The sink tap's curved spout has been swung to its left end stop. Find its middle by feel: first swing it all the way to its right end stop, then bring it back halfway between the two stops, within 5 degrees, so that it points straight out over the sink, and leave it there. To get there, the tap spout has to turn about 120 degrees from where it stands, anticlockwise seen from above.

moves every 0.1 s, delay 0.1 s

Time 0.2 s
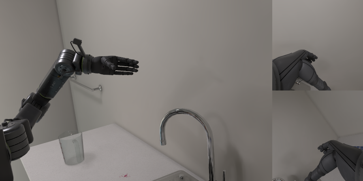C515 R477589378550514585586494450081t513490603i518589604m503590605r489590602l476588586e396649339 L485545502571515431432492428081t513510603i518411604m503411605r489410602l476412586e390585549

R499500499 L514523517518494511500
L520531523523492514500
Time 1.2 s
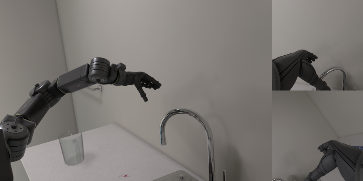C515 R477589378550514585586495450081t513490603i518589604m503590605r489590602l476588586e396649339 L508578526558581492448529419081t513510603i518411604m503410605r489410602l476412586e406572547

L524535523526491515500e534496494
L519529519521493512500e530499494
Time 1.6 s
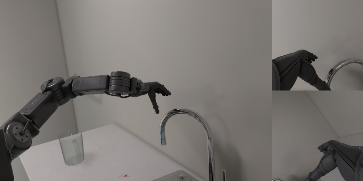C515 R477590378550514585586495450081t513490603i518589604m503590605r489590602l476588586e396649339 L515589533546587518450542424081t513510603i518411604m503410605r489410602l476412586e415570544

L500502501
hold
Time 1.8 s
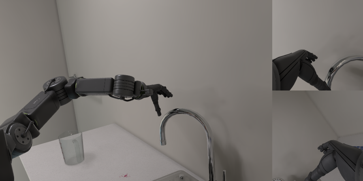C515 R477589378550514585586495450081t513490603i518589604m503590605r489590602l476588586e396649339 L516590535544587522450544425081t513510603i518411604m503410605r489410602l476412586e417570544

hold
hold
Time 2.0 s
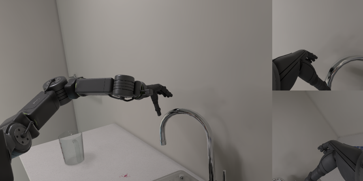C515 R477589378550514585586494450081t513490603i518589604m503590605r489590602l476588586e396649339 L516590535544587522450544425081t513510603i518411604m503410605r489410602l476412586e417570544

hold
L498499499
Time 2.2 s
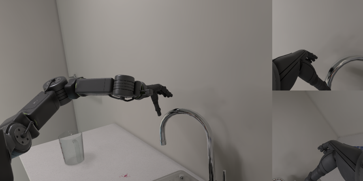C515 R477589378550514585586495450081t513490603i518589604m503590605r489590602l476588586e396649339 L516590535544587522450544425081t513510603i518411604m503410605r489410602l476412586e417570544

L497498499
L496498499
L497498499
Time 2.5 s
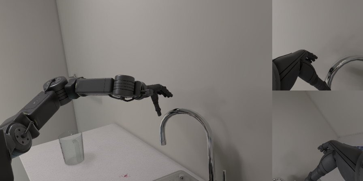C515 R477589378550514585586495450081t513490603i518589604m503590605r489590602l476588586e396649339 L516590534544587522450544425081t513510603i518411604m503410605r489410602l476412586e417570544

hold
hold
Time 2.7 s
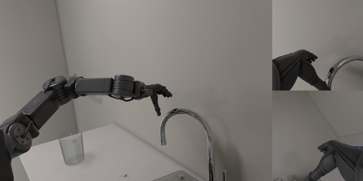C515 R477589378550514585586494450081t513490603i518589604m503590605r489590602l476588586e396649339 L515590534544587522450544425081t513510603i518411604m503410605r489410602l476412586e417569544

L498501499
L498511497e500495499
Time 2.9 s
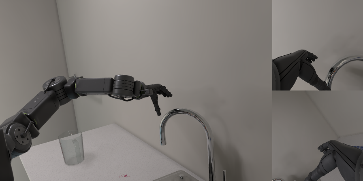C515 R477589378550514585586495450081t513490603i518589604m503590605r489590602l476588586e396649339 L515590534544587522450544425081t513510603i518411604m503410605r489410602l476412586e417569544

L498521495e500491498
L498529494e501486496
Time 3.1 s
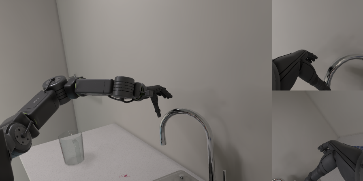C515 R477589378550514585586495450081t513490603i518589604m503590605r489590602l476588586e396649339 L515594534544587522450544425081t513510603i518411604m503410605r489410602l476412586e417568543

L498533494e504485494
L497531493e506486494
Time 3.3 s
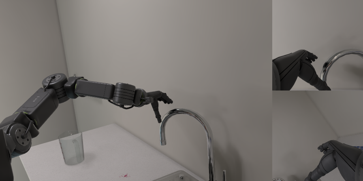C515 R477589378550514585586495450081t513490603i518589604m503590605r489590602l476588586e396649339 L515598533544587522450544425081t513510603i518411604m503410605r489410602l476412586e417567543

L495526491e506487494
L490517483499503501500e503478491
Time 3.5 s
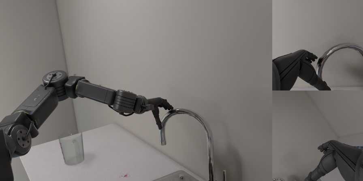C515 R477589378550514585586495450081t513490603i518589604m503590605r489590602l476588586e396649339 L515605532544587522450544425081t513510603i518411604m503410605r489410602l476412586e418563541

L484508473498506501500e498468487
L480502460496510501500e495461484
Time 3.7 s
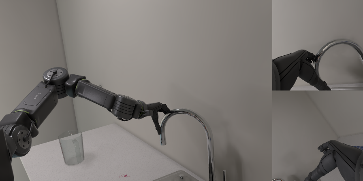C515 R477590379550514585586495450081t513490603i518589604m503590605r489590602l476588586e396649339 L514607529544587521449544426081t513510603i518410604m503410605r489410602l476412586e418561540

L480502450495513502500e496471487
L486503444495516502500i501502501
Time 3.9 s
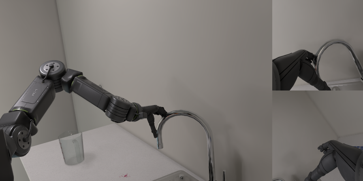C515 R477589379550514585586494450081t513490603i518589604m503590605r489590602l476588586e396649339 L510607522545588516444542428081t513510603i517409603m503410605r489410602l476412586e417554538

L494505441496518502500i501503501
L504505442496520501500
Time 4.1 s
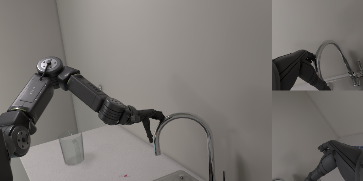C515 R477589378550514585586494450081t513490603i518589604m503590605r489590602l476588586e396649339 L507608512545589510437539433081t513510603i517410604m503410605r489410602l476412586e417550536

L512505443496520500500
L522505446496520499500
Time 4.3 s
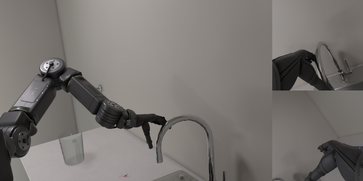C515 R477589378550514585586495450081t513490603i518589604m503590605r489590602l476588586e396649339 L508609499545589500427537442081t513510603i517412604m503410605r489410602l476412586e421553536

L530505449496519498500
L539504455496518497500
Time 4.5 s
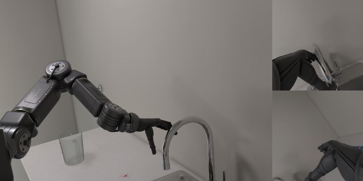C515 R477589379550514585586494450081t513490603i518589604m503590605r489590602l476588586e396649339 L512610492545589495423537448081t513510603i517412604m503410605r489410602l476412586e424554535

L544503461496516497500
L547502470496514497500i501500500
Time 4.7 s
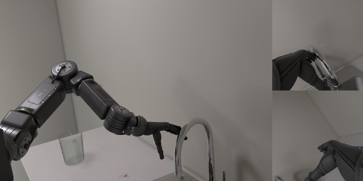C515 R477589378550514585586495450081t513490603i518589604m503590605r489590602l476588586e396649339 L520611482546588487417536457081t513510603i517412604m503410605r489410602l476412586e433554530

L546501477496512497500
L540500486496509497500
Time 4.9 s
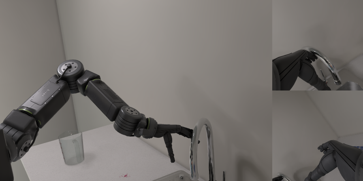C515 R477589378550514585586495450081t513490603i518589604m503590605r489590602l476588586e396649339 L529612477545587481415536463081t513510603i518412604m503410605r489410602l476412586e439554526

L533499492496506497500
L525498496497504497500i501499499
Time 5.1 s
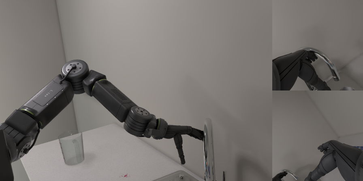C515 R477589378550514585586495450081t513490603i518589604m503590605r489590602l476588586e396649339 L534612475545586478414536465081t513510603i518412604m503410605r489410602l476412586e441554524

L519498498
L515498499i501499499
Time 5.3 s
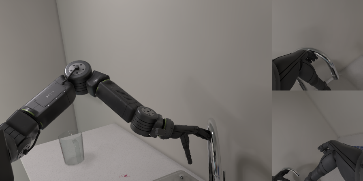C515 R477589378550514585586495450081t513490603i518589604m503590605r489590602l476588586e396649339 L539612474546585475413537467081t513510603i518413604m503410605r489410602l476412586e444555521

L513498499499501499500i500501501
Li501502501
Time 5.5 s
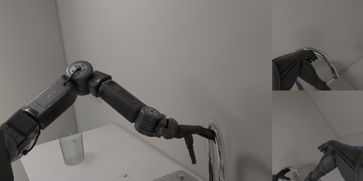C515 R477589379550514585586494450081t513490603i518589604m503590605r489590602l476588586e396649339 L541612474546585474413537466081t513510603i516416605m503411605r489410602l476412586e445555520

L506498498i502501501
Li502499499
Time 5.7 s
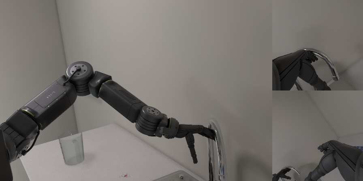C515 R476589379550514585586494450081t513490603i518589604m503590605r489590602l476588586e396649339 L541612474547584473414537466081t513510603i517417606m503412606r489410602l476412586e446555520

Lm501498499
Li502495498
